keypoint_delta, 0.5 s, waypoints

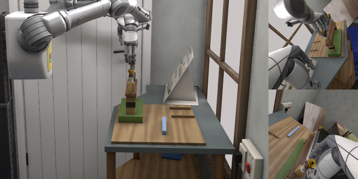R -4 353 2003, -1 100 0, -9 0 -100, 25, tips 15 30 133, 26 71 136, 7 71 135, -11 66 131. L -51 304 2268, 0 100 0, -63 0 78, 20, tips 14 -26 134, 16 -76 135, 7 -47 80, -11 -43 71. Camera 609, 0 25 97, 100 -1 0

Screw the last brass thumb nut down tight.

R499500500494500509510500493t500496501i499504500m500504500r500510500 L500500500497500503503500496t500499500i500500500m500500500r500500500
